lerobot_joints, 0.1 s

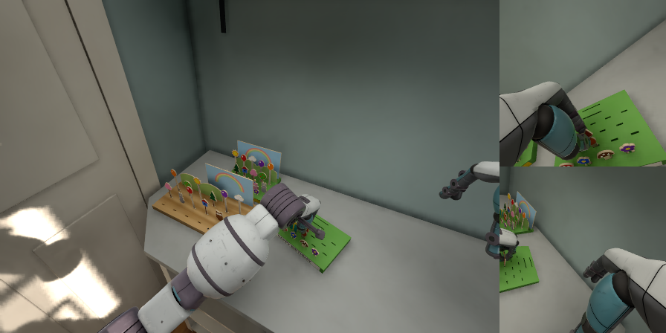R joints 15 90 10 133 67 -67 48, 546 -391 323, 0 0 -100, 100 0 0, 119, tips 21 -14 152, 30 130 154, 6 130 155. L joints 48 12 -42 106 15 -77 20, 681 -105 75, 10 -6 -99, -87 48 -11, 0, tips 21 -48 153, 25 -66 155, 9 -55 79. Torso joints 502. Base. Head 7 37. Camera 187 11 685, 79 10 -61, 13 -99 0
{"right_j1.pos": 15.4, "right_j2.pos": 90.2, "right_j3.pos": 9.6, "right_j4.pos": 133.5, "right_j5.pos": 66.9, "right_j6.pos": -67.4, "right_j7.pos": 48.2, "right_grip.pos": 100, "right_thumb_x.pos": 21.3, "right_thumb_y.pos": -13.5, "right_thumb_z.pos": 151.9, "right_index_x.pos": 30.0, "right_index_y.pos": 129.6, "right_index_z.pos": 153.6, "right_middle_x.pos": 5.7, "right_middle_y.pos": 130.2, "right_middle_z.pos": 154.5, "left_j1.pos": 48.2, "left_j2.pos": 11.7, "left_j3.pos": -42.3, "left_j4.pos": 106.1, "left_j5.pos": 15.2, "left_j6.pos": -76.6, "left_j7.pos": 20.2, "left_grip.pos": 0, "left_thumb_x.pos": 21.3, "left_thumb_y.pos": -48.0, "left_thumb_z.pos": 152.7, "left_index_x.pos": 24.9, "left_index_y.pos": -65.7, "left_index_z.pos": 155.0, "left_middle_x.pos": 8.7, "left_middle_y.pos": -55.2, "left_middle_z.pos": 79.4, "t1.pos": 502.2, "forward.pos": 0.0, "left.pos": 0.0, "turn_left.pos": 0.0, "pan.pos": 7.3, "tilt.pos": 37.4}

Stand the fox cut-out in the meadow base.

{"right_j1.pos": 15.5, "right_j2.pos": 90.1, "right_j3.pos": 9.6, "right_j4.pos": 133.5, "right_j5.pos": 66.9, "right_j6.pos": -67.4, "right_j7.pos": 48.2, "right_grip.pos": 100, "right_thumb_x.pos": 21.2, "right_thumb_y.pos": -13.5, "right_thumb_z.pos": 151.9, "right_index_x.pos": 30.0, "right_index_y.pos": 129.5, "right_index_z.pos": 153.6, "right_middle_x.pos": 5.7, "right_middle_y.pos": 130.2, "right_middle_z.pos": 154.5, "left_j1.pos": 47.7, "left_j2.pos": 11.6, "left_j3.pos": -42.4, "left_j4.pos": 105.9, "left_j5.pos": 14.4, "left_j6.pos": -76.2, "left_j7.pos": 20.6, "left_grip.pos": 0, "left_thumb_x.pos": 22.5, "left_thumb_y.pos": -59.7, "left_thumb_z.pos": 149.2, "left_index_x.pos": 26.6, "left_index_y.pos": -53.7, "left_index_z.pos": 150.8, "left_middle_x.pos": 8.7, "left_middle_y.pos": -55.2, "left_middle_z.pos": 79.3, "t1.pos": 502.2, "forward.pos": 0.0, "left.pos": 0.0, "turn_left.pos": 0.0, "pan.pos": 7.3, "tilt.pos": 37.4}
